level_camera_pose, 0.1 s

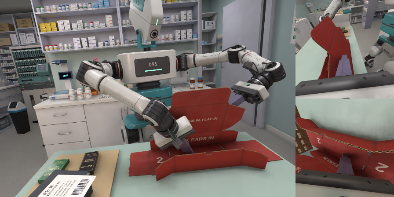R 132 363 555, 47 79 40, -87 49 6, 0. L 254 235 591, -83 54 -10, -12 0 99, 0. Base. Camera 1242, -2 24 97, 100 9 0
R533591389547579540413549506000 L563559398417554490488500599000 B500500500

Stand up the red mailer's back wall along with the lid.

R533593389546579540413549505000 L564559408417555490488500599000
